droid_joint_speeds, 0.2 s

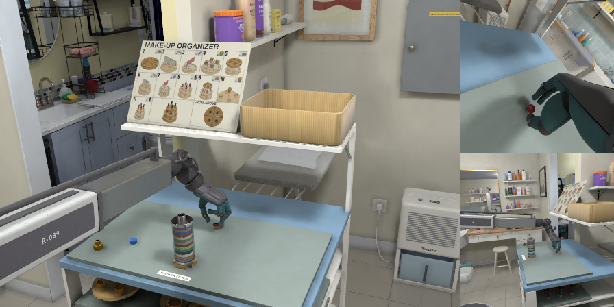R joints -4 84 294 -34 -72 75, 875 -39 51, -2 3 -100, 44 -90 -4, 29, tips 15 25 122, 24 70 123, 6 70 123, -9 31 79, -18 33 71. Torso joints 697. Base. Camera -277 -718 775, 83 44 -35, 46 -89 -4

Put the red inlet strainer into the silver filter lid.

[0.00, -0.03, -0.001, -0.01, 0.03, 0.02, 0.68, 0.000, 0.000, 0.000, 0.000, 0.000, 0.000, 0.000, 0.000, 0.000, 0.000, 0.000, 0.000, 0.000, 0.000, 0.000, 0.000, 0.000, 0.000, 0.00]
